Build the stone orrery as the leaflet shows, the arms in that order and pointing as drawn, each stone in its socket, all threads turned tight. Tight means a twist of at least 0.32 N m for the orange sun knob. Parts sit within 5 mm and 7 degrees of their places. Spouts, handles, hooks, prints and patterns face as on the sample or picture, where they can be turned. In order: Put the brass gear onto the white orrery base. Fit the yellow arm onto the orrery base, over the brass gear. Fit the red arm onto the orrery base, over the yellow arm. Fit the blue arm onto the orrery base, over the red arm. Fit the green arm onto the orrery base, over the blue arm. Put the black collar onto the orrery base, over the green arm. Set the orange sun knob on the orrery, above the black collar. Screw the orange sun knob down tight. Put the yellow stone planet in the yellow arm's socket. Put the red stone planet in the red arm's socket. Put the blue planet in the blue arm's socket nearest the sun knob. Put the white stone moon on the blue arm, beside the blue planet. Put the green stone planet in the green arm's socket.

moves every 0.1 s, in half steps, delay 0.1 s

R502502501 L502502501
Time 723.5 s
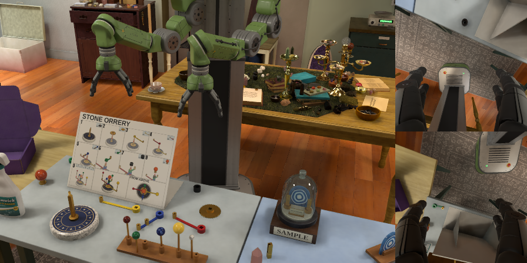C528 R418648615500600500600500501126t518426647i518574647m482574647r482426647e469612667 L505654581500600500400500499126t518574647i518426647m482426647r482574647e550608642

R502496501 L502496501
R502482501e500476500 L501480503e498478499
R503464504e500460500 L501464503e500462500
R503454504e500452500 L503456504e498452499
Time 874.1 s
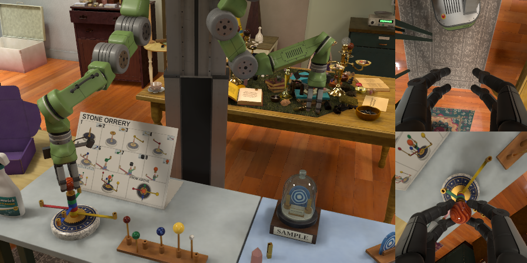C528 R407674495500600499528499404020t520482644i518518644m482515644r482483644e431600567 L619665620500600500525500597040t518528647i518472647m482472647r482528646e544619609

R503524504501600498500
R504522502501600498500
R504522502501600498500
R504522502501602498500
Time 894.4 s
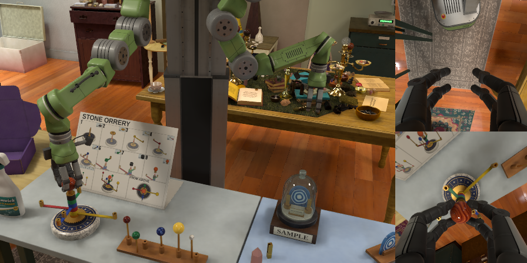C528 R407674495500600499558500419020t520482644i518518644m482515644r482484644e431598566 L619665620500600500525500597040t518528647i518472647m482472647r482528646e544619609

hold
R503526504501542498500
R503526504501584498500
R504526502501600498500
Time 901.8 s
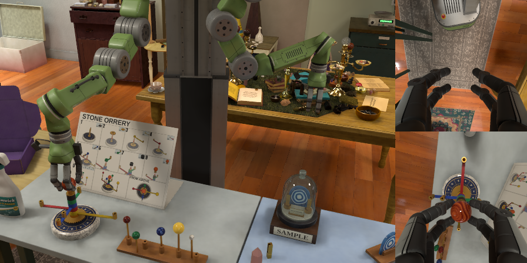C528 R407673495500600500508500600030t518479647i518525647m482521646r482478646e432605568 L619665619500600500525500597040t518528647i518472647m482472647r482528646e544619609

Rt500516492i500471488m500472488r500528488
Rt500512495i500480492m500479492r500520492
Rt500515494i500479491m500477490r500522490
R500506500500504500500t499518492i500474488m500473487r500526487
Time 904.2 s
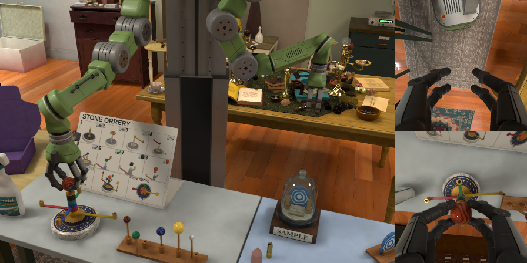C528 R407674495500600499592500461019t520483644i518518644m482516644r482484644e431600567 L619665620500600500525500597040t518528647i518472647m482472647r482528646e544619609

R501522503501596498500
R501522503501570498500
R501522503501540498500
R504522502501518498500
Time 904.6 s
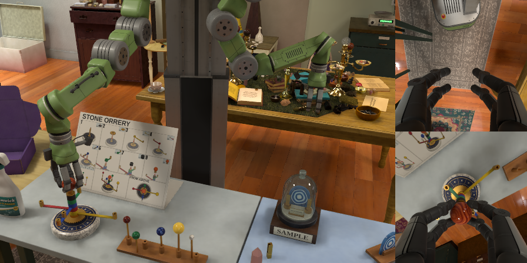C528 R407674495500600499560500420019t520483644i518518644m482516644r482484644e431598566 L619665620500600500525500597040t518528647i518472647m482472647r482528646e544619609

hold
hold
R501522503501542498500
R501522503501584498500
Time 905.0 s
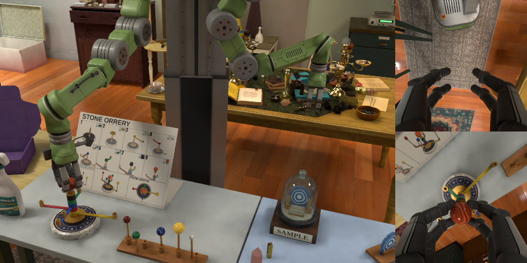C528 R407674495500600499548499412019t520483644i518518644m482516644r482484644e431597566 L619665620500600500525500597040t518528647i518472647m482472647r482528646e544619609

R504522502501600498500
R504522502501602498500
R504520502501602498500
R502520501501596498500
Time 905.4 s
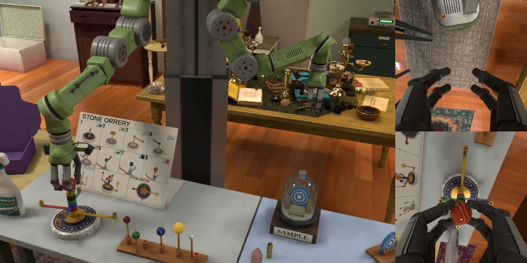C528 R407674495499600499476499403019t520483644i518518644m482516644r482484644e431594566 L619665620500600500525500597040t518528647i518472647m482472647r482528646e544619609

R502520501501570498500
R502520501501540498500
R502520501501518498500
hold
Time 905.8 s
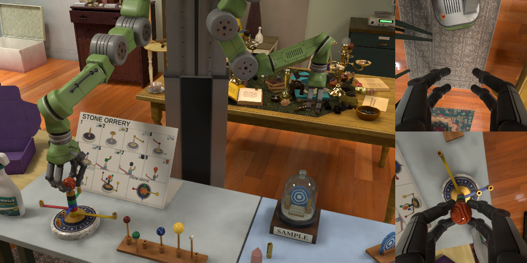C528 R407674495500600499444499417019t520483644i518518644m482516644r482484644e431593565 L619665620500600500525500597040t518528647i518472647m482472647r482528646e544619609

hold
R503520499500542500500
R503520499501584498500
R503520499501600498500
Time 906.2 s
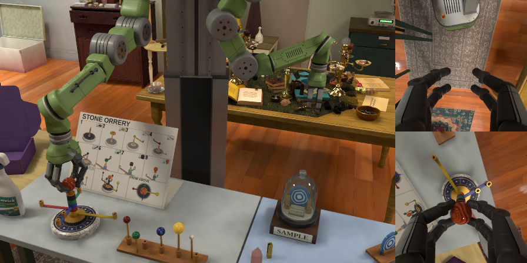C528 R407674495500600499422499438019t520483644i518518644m482516644r482484644e431592565 L619665620500600500525500597040t518528647i518472647m482472647r482528646e544619609

R503520499501602498500
R503520499501602498500
R503520499501596498500
R503520499500570500500
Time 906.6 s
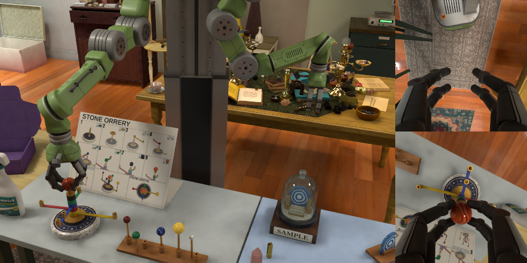C528 R407674495500600500400500507019t520483644i518518644m482516644r482484644e430589564 L619665620500600500525500597040t518528647i518472647m482472647r482528646e544619609

R500520500500540500500
R500520500501518498500
hold
hold
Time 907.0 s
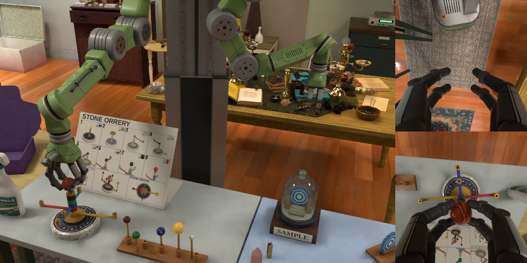C528 R407674495500600499403500525019t520483644i518518644m482516644r482484644e430588564 L619665620500600500525500597040t518528647i518472647m482472647r482528646e544619609

R501520498500538500500
R501520498500576500500
R501520498501590498500
R500520500501588498500
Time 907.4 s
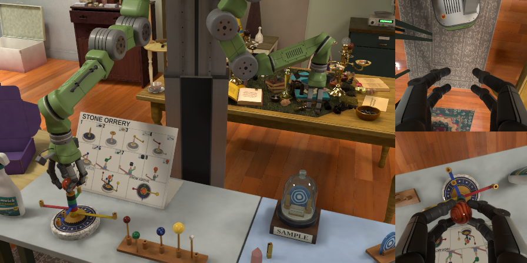C528 R407674495500600499423500564019t520483644i518518644m482516644r482484644e430588564 L619665620500600500525500597040t518528647i518472647m482472647r482528646e544619609

R500520500501566498500
R500520500501538498500
R500520500500518500500
Re505552512
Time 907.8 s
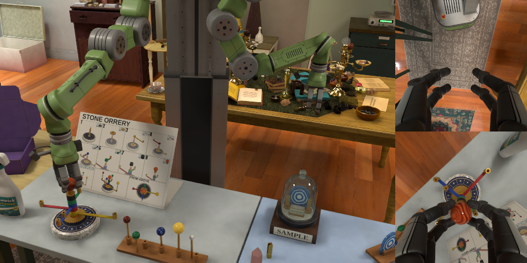C528 R407674495500600499448501585019t520483644i518518644m482516644r482484644e431588564 L619665620500600500525500597040t518528647i518472647m482472647r482528646e544619609

Re503552511
hold
R500518500t499520490i500469484m500469483r500530484
R500506500t500507497i500488496m500488496r500511496
R500496500t500499500i500500501m500500501r500500501
R500494500t500499500i500501500m500501500r500499500
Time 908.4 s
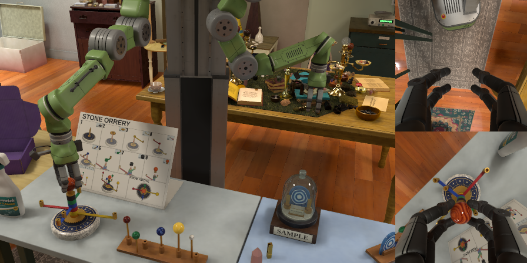C528 R407674495500600500448500586022t520481644i518519645m482517645r482482645e431588565 L619665619500600500525500597040t518528647i518472647m482472647r482528646e544619609

R500496500500496500500t500499500i500501500m500501500
R500496500500476500500t500499500i500501499m500501499r500499499
R500496500500452500500i500500499m500500499
R500498500498426499500
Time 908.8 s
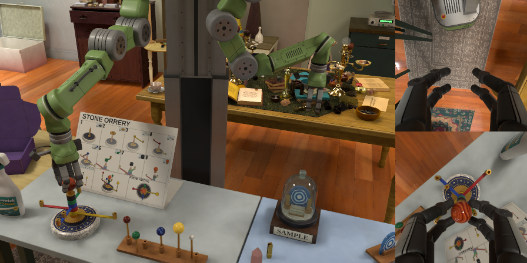C528 R407673495500600500434500575027t520480644i518522645m482520645r482480644e431588565 L619664619500600500525500597040t518528647i518472647m482472647r482528646e544619609

R500500500498406499500i500498499
R499502502500398500500
R499502502499396502500m500498499
R500502500499398502500i500498499r500501500
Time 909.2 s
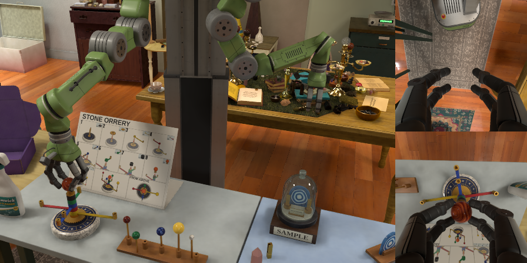C528 R407673495500600500401500511026t520480644i518522644m482520644r482480644e431591566 L619664619500600500525500597040t518528647i518472647m482472647r482528646e544619609

R500502500500398500500
R500500500500396500500t500501500i500498500
R502502501500396500500i500498500r500502500
R502502501500396500500
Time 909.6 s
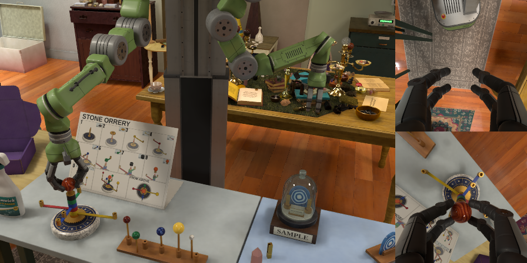C528 R407673495500600500422500438026t520480645i518521644m482520644r482480645e431594566 L619664619500600500525500597040t518528647i518472647m482472647r482528646e544619609

R502502501500396500500t499501499m500498499
R502502501500398500500r500503499
R502502501500398500500
R502502501500396500500m500498500
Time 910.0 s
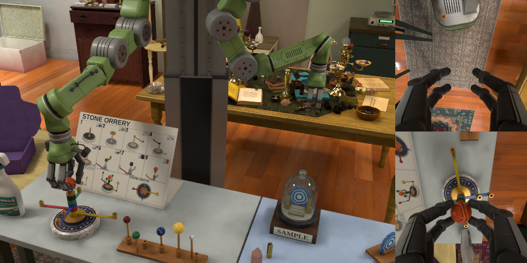C528 R407673495500600500487500401025t519480644i518521644m482520644r482480645e431596567 L619664619500600500525500597040t518528647i518472647m482472647r482528646e544619609

R502502501500396500500
R501502503500396500500m500497500r500503499
R501502503500396500500
R502502501500398500500t500501500r500504499
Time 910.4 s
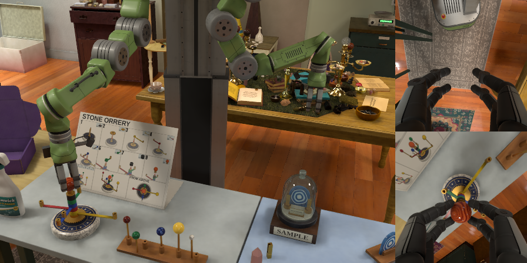C528 R407673495500600500561500421025t519480644i518521644m482519644r482480644e432599567 L619664619500600500525500597040t518528647i518472647m482472647r482528646e544619609

R501502503500398500500
R501502503500396500500t501502499
R501502503500396500500
R501502503500396500500
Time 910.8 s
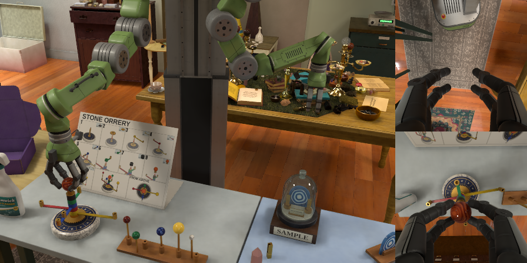C528 R407673495500600500599500486025t520480644i518521644m482519645r482480644e432601567 L619665619500600500525500597040t518528647i518472647m482472647r482528646e544619609

R501502503500396500500m500498499
R501502503499398502500r500505499
R501502503499398502500
R501502503500396500500
